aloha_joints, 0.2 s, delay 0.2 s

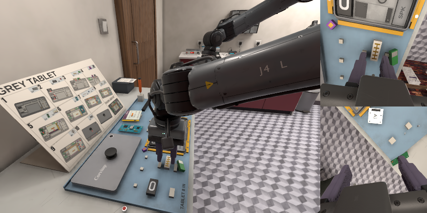R joints -58 -6 12 123 -35 -52 -30, 109 -213 144, 18 21 -96, 76 -65 0, 94. L joints -12 22 -28 91 -35 -66 -33, 264 183 49, 0 0 -100, -99 14 -1, 30. Torso joints 727. Base. Camera 254 511 395, 7 -88 -47, -100 -8 -1
[-0.206, 0.390, -0.484, 1.597, -0.608, -1.148, -0.577, 0.31, -1.005, -0.098, 0.208, 2.143, -0.606, -0.903, -0.530, 1.00, 0.727, 0.000, 0.000, 0.000]

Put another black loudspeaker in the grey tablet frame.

[-0.219, 0.389, -0.212, 1.614, -0.891, -1.149, -0.551, 0.35, -1.005, -0.097, 0.209, 2.143, -0.607, -0.903, -0.529, 1.00, 0.727, 0.000, 0.000, 0.000]
